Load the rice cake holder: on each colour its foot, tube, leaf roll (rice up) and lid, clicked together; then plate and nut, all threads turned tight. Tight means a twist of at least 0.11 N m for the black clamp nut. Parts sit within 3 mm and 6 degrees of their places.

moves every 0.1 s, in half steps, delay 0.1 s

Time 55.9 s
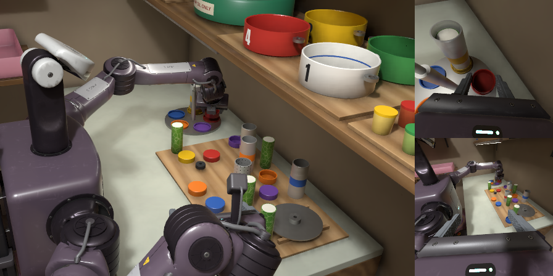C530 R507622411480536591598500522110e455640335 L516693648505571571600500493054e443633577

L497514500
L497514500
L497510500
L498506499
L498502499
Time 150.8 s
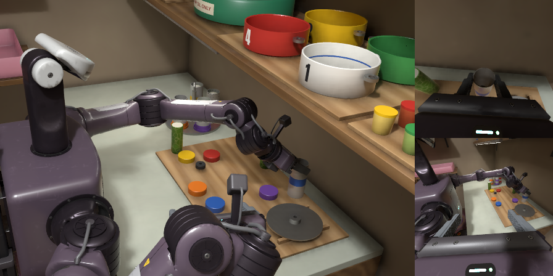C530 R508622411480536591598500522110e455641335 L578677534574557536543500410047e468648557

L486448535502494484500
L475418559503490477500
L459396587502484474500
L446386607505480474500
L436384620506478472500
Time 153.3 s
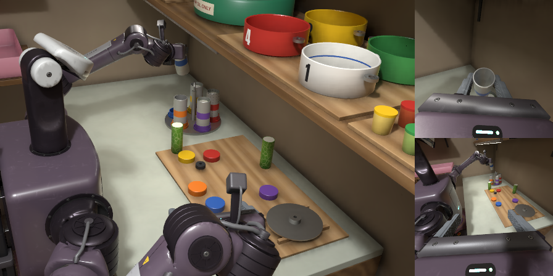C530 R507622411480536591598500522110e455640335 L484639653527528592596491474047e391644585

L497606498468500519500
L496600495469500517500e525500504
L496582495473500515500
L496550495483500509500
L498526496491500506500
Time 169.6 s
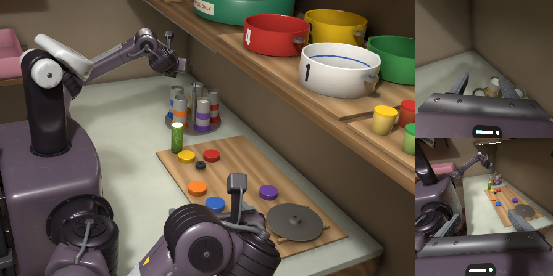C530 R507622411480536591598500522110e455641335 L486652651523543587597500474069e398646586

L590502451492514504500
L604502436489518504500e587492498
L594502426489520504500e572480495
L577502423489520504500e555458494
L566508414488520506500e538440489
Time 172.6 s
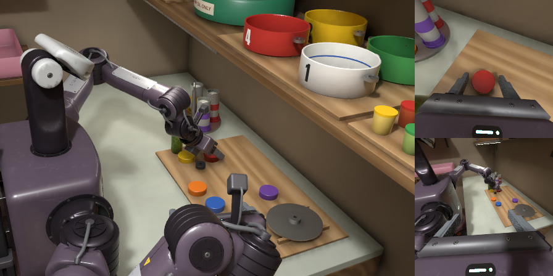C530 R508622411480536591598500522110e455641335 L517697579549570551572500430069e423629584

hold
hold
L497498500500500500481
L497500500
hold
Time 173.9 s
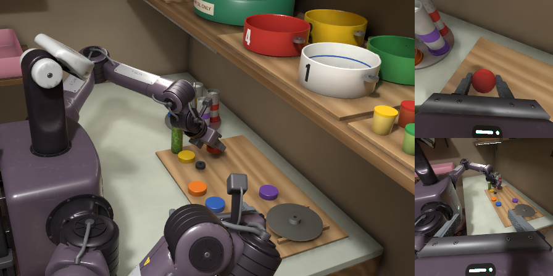C530 R507622411480536591598500522110e456641335 L520690585546571553576500434053e424627583

L537388616500464500500e542432462
L526400633500460500500e546452462
L512420640501460498500e550474468
L490454641501460498500e549494475
L474480639503460500500
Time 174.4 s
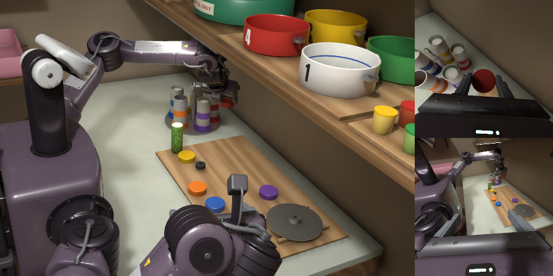C530 R508622411480536591598500522110e455641335 L527665619525571565593500464053e435613574

L461496626503464500500
L457500606503470500500
L463506575502478501500
L473510545500486500500
L484518521
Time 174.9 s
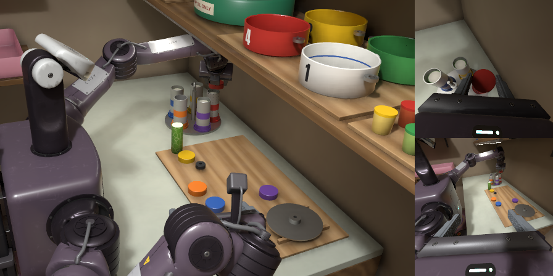C530 R507622411480536591598500522110e455641335 L518664646506571570600500491053e445617571

L492522507
L496516502
L497506500
hold
hold
hold
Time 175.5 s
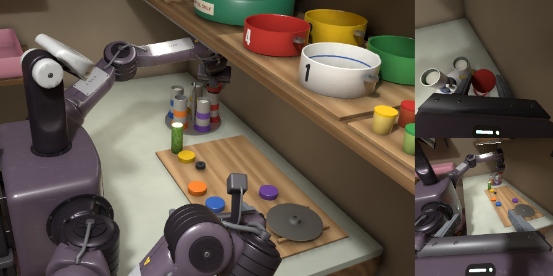C530 R507622411480536591598500522110e455641335 L517667648505571570600500492053e445619572

hold
L497504500
L497510500
L497516500
L497520500
L496520499
L498516499
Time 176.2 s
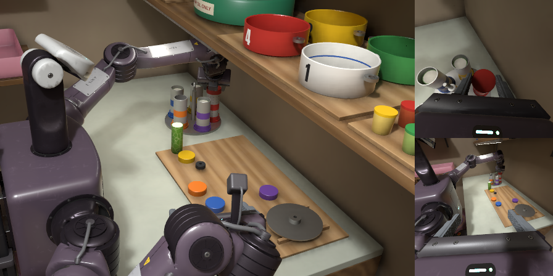C530 R507622411480536591598500522110e455641335 L517671648505571570600500492053e445620572

L498512499
L498512499
L499516502
L499520502
hold
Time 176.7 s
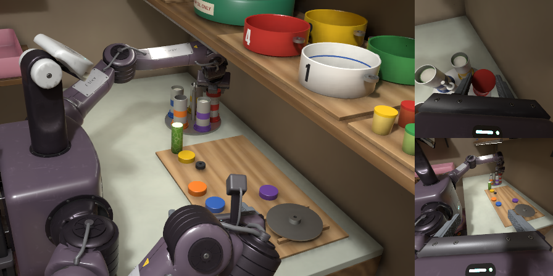C530 R507622411480536591598500522110e455641335 L516673648505570571600500493053e444621573

L499518502497500500500
hold
hold
L499510502
R498498503 L499502502497500500512
hold
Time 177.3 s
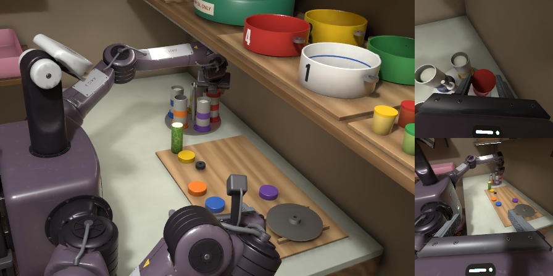C530 R507622411480536591598500522110e456641335 L516673648505570571600500493053e445622573

L499500502
hold
hold
L497498498
hold
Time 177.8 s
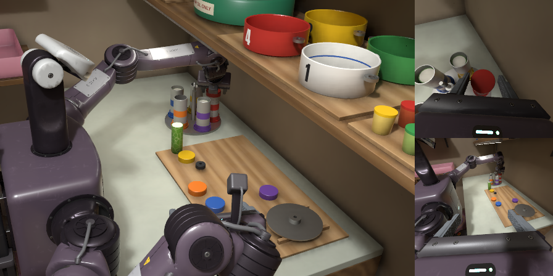C530 R507622411480536591598500522110e455641335 L517673648505571571600500493065e445621573

hold
hold
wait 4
L496488499
L497474498
L497458490500504500500
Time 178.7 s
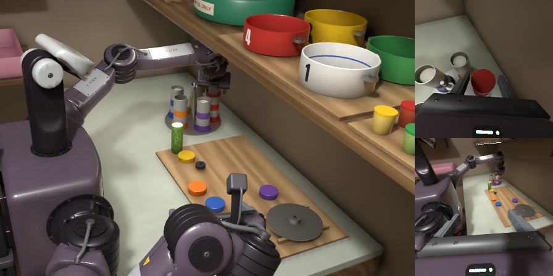C530 R507622411480536591598500522110e455641335 L516672648505571571600500493065e444621573

L499454479500508500500
L498466456500514500500
L499486429500524500504
L501496400500536500500
L501500377500542500500
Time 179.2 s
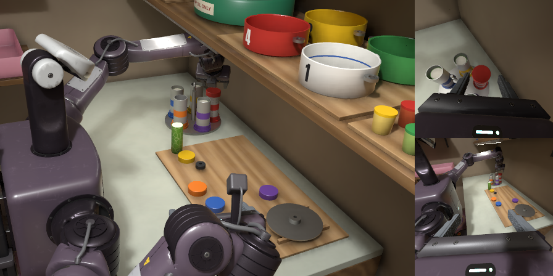C530 R507622411479536591598500522110e455641335 L517664638513571570598500481065e436616575

L502498363498546499500e432490516
L502500356498550499500e441484508
L501502350499552502500e452492506
L501506347499550502500e465500506
L501514347497550500500e475506506
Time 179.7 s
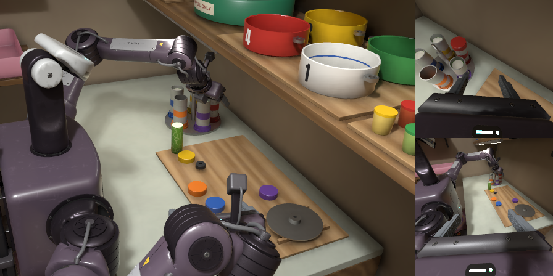C530 R507622411479536591598500522110e455641335 L518663601542570557581501441069e418613579

L500528349497552500500e486508505
L500542349500552500500e496510505
L499552346500552500500
L498558345497552500500
L498560345497552500500
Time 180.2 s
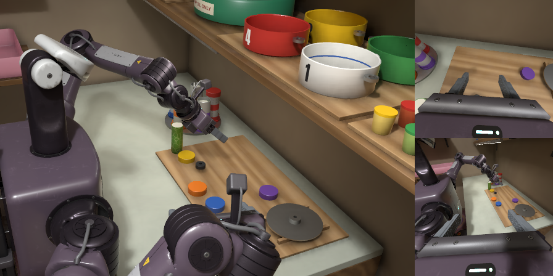C530 R507622411480536591598500522110e456641335 L519672560564570532544501410069e415615580

L496560351497550500500
L495558358499548502500
L496554384499540502500e553508490
L495546411497530500500e546510490
L497530445498518499500e529510495
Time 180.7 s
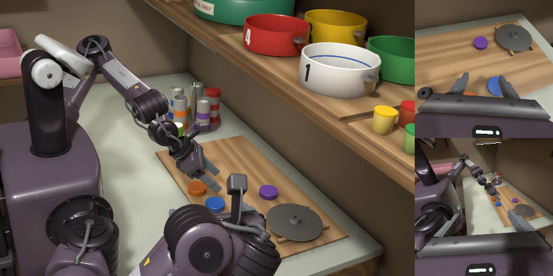C530 R507622411479536591598500522110e456641335 L519688522570571502502501400069e428618579

L498516473498510499500e515508497
L497506490
hold
hold
hold
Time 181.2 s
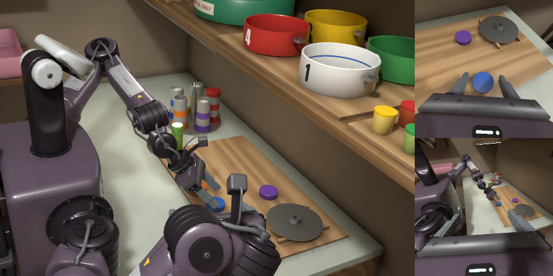C530 R507622411480536591598500522110e456641335 L518692514570571495493500400069e432619578

hold
L499498502
hold
L499498502
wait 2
L497514500
L497526500500500500493
L499526502
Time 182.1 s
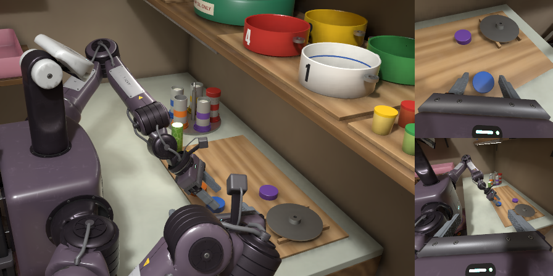C530 R507622411480536591598500522110e456641335 L519694514570571495493500400069e432620578

L499520502
L497510500
hold
hold
L497498500500500500481
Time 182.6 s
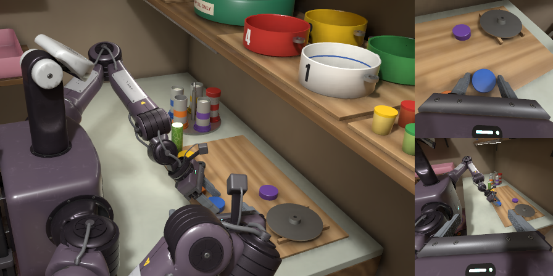C530 R507622411480536591598500522110e456641335 L519698514570571495493500400062e433622578

L497500500
hold
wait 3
L499492502
L499478502
L499446502
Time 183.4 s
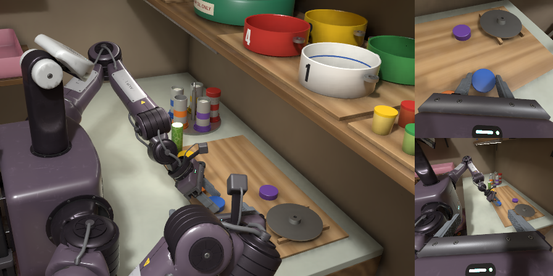C530 R507622411480536591598500522110e456641335 L519697514570571495493500400053e433622578

L496418502e475460493
L492400511500496500500e465454493
L485392523500492500500e452460496
L473402552500484500500e436476504
L460420582500476500500e423494512
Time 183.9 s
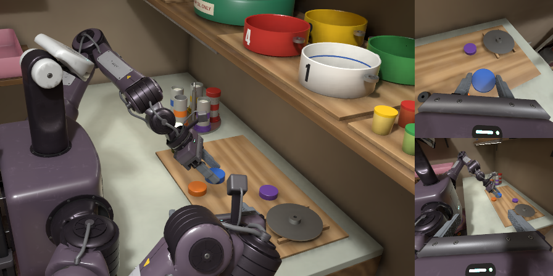C530 R507622411479536591598500522110e455641335 L517673518571571498497500400053e425613577

L449450610500468500500e415518518
L442478629501460498500e416536521
L442494639501458498500e421548518
L445500642502458501500
L449502645502456501500
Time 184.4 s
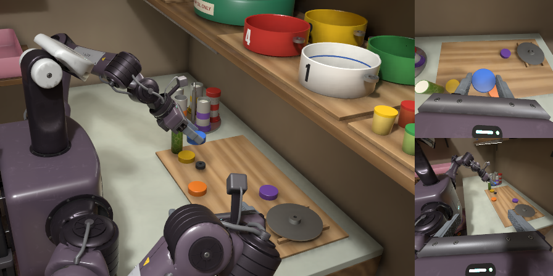C530 R507622411479536591598500522110e456641335 L502663550568570521530499405053e401619582

L454502646502456501500
L456502647502456501500e457534500
L460502648502458501500e462514494
L466500647502456501500e474502495
L470500648503456500500e490498497
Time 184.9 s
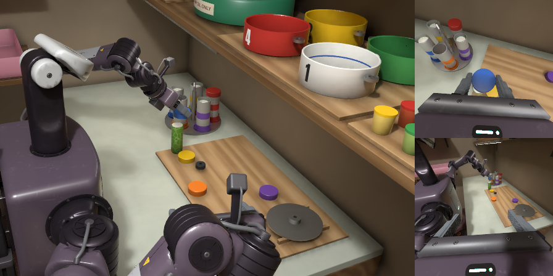C530 R507622411480536591598500522110e456641335 L490663589554571545565499424053e388631583

L474500649503456500500
L477500651502456501500
L483502651502458501500e534486505
L487500646503460500500e542478504
L492500630503462500500
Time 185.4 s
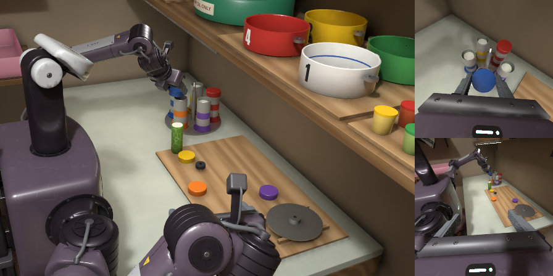C530 R507622411480536591598500522110e456641335 L484664629532572562589499455053e390629583

L495498609504468501500
L496504578504478501500
L499508547503488500500
L500514523502494501500
L497520508
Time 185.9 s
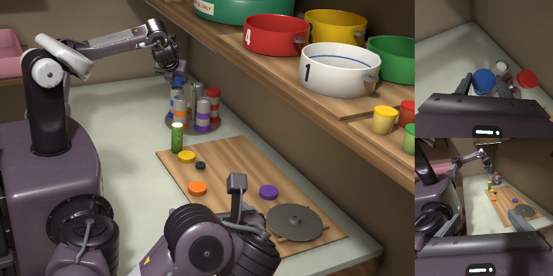C530 R507622411480536591598500522110e455641335 L483665651518571568597499475053e400623583

hold
L498504499
hold
hold
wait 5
L498504499
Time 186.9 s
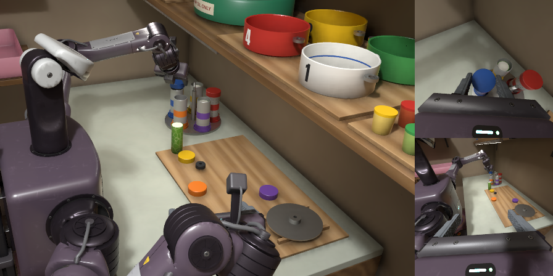C530 R507622411480536591598500522110e455641335 L483668652517571568597500475053e401624583

L498510499
L497516498
L497520498
L497518500
L500514500
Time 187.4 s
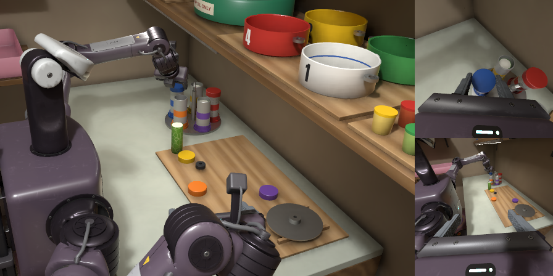C530 R507622411480536591598500522110e455641335 L483672651517571569597500475053e401625584

L498510499
L497512498
L497516500e500514503
L497518500
L497518500
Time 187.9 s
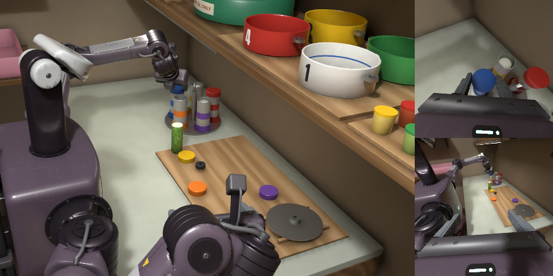C530 R507622411480536591598500522110e456641335 L483673651518570570597500476053e400627584

hold
L497518500497500500500
hold
L497516500
L497510500
L497502500497500500512
L497500500
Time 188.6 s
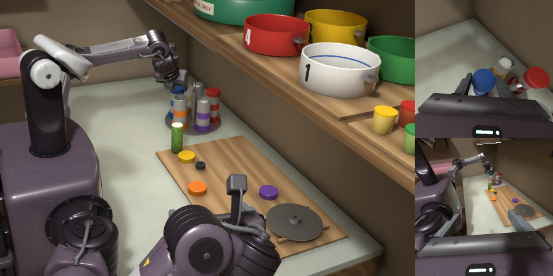C530 R507622411480536591598500522110e456641335 L484673651517570569597500476053e401627584

hold
hold
hold
hold
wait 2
L498494499
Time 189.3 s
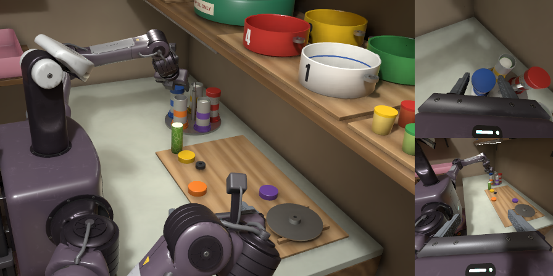C530 R507622411480536591598500522110e456641335 L483673652517570569597500476065e401627584

L498490499
L498480499
L498470499
L498468499
L498472496
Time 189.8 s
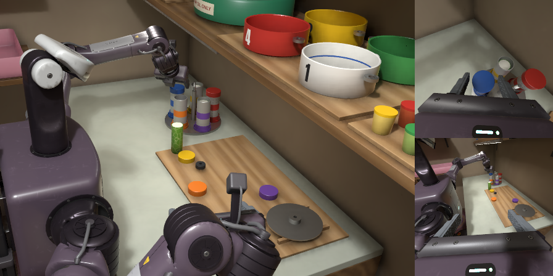C530 R507622411480536591598500522110e456641335 L483669652517570569597500476065e401626584

L497478490500502500500
L497484480500506500500
L498490463500510500500
L498494446500516500504
L500496424500522500500
